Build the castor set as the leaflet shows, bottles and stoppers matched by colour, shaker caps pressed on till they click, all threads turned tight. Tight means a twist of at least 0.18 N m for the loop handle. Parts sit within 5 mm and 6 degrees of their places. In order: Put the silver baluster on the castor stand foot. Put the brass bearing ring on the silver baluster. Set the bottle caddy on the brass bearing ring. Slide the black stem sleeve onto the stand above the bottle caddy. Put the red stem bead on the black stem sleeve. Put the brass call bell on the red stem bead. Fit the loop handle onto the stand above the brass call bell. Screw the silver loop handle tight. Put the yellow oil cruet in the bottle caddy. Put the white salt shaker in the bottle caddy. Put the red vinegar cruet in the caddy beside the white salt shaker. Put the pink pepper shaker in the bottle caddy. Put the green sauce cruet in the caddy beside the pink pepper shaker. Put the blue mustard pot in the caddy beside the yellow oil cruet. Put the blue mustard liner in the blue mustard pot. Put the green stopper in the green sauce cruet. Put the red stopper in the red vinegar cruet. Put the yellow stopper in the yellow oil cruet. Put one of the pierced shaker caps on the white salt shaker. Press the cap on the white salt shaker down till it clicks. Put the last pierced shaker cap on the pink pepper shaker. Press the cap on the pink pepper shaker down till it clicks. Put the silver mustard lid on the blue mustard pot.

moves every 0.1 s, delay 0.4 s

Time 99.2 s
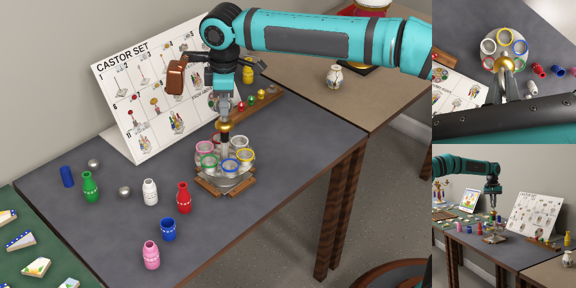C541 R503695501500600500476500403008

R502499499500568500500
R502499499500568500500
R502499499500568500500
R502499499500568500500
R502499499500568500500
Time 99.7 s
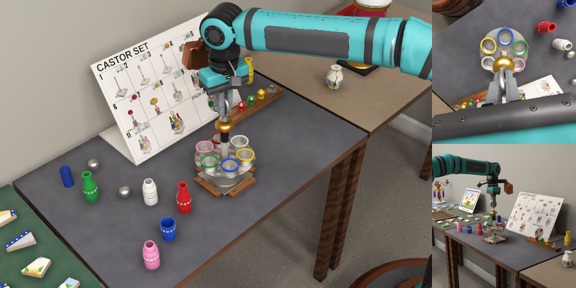C541 R503695501500600500402500479008

R502499499500568500500
R502499499500568500500
R502499499500568500500
R502499499500568500500
R502499499500568500500
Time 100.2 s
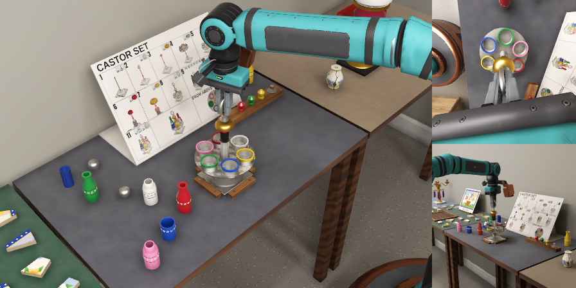C541 R503696501500600500423500564008

R502499500500554500500
R502499500500533500500
hold
hold
hold
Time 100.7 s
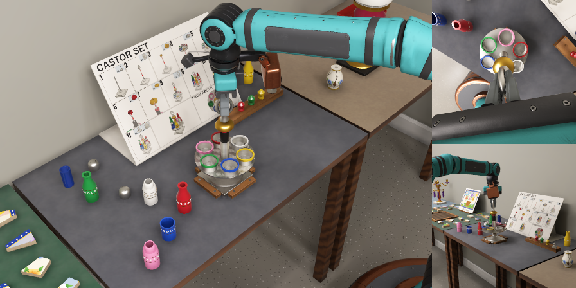C541 R503696501500600500511500599008

R502499499500500500540
R502499499500500500540
R501499499500500500534
hold
hold
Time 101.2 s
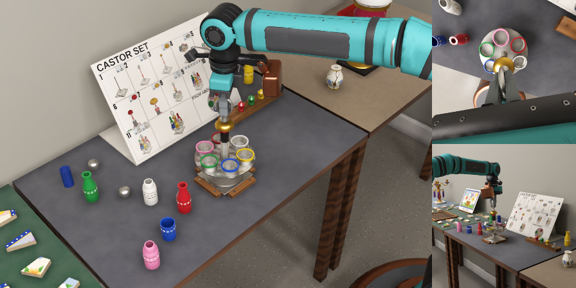C541 R503696501500600500522500598022

R501498500500486500500
R501498500500464500500
R501498500500445500500
R502499500500435500500
R502499499500433500500
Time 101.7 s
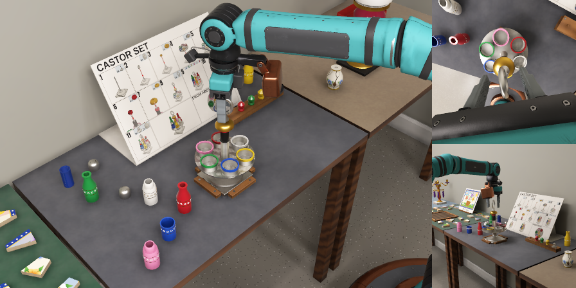C541 R503696501500600500519500598056

R502499499500432501500
R501498499501432501500
R501498500501432501500
R501498500501433500500
R501499500500433500500
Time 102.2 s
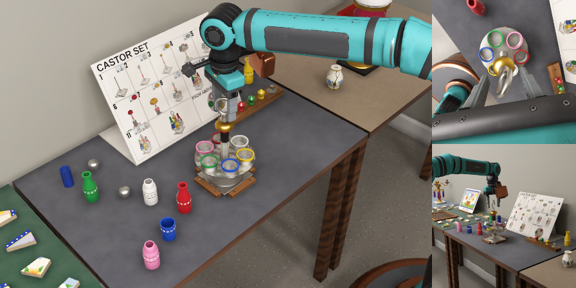C541 R503696501500600500434500575056

R501499499500433500500
R502499499500432500500
R502498499500433500500
R502498500500433500500
R501498500500433501500
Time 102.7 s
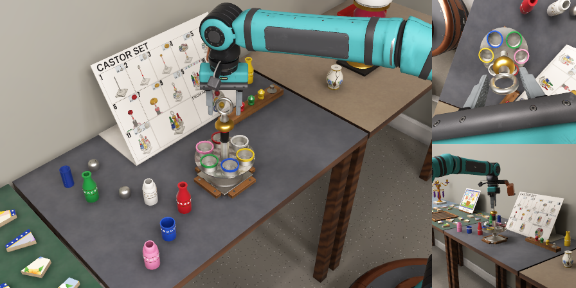C541 R503696501500600500401500484056

R501499500500432501500
R501499500500432500500
R501499500500433500500
R501498499500433500500
R502498499500433500500
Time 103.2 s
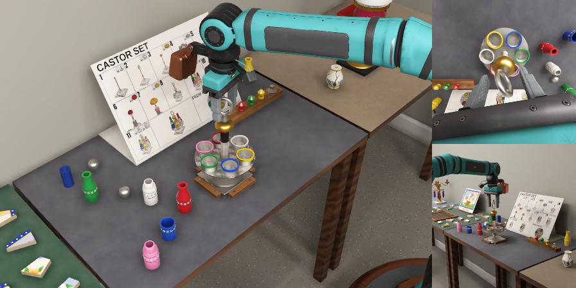C541 R503696501500600500461500408056

R502498499500432500500
R501499500500432500500
R501499500500432500500
R501499500500433500500
R501498500500433499500
